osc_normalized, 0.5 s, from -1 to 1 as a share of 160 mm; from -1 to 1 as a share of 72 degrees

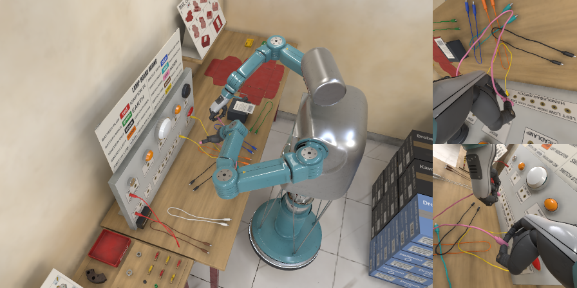R 499 -69 204, 0 0 -100, 67 74 0, 0, tips 18 36 105, 19 56 107, 6 45 63. L 519 102 215, 90 31 -32, 1 71 70, 1, tips 20 -34 106, 19 -56 108, 7 -45 62. Base. Camera 155 975 1329, 20 -61 -77, -95 -32 0

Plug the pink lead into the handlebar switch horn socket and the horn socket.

[0.051, -0.032, -0.338, 0.000, 0.000, 0.000, 1.00, 0.000, 0.000, 0.000, 0.000, 0.000, 0.000, 0.000, 0.000, 0.000, 0.329, -0.052, -0.586, -0.005, -0.155, -0.187, 0.99, -0.003, -0.037, -0.025, 0.005, 0.028, -0.022, 0.000, 0.000, 0.000, 0.000, 0.000, 0.000]
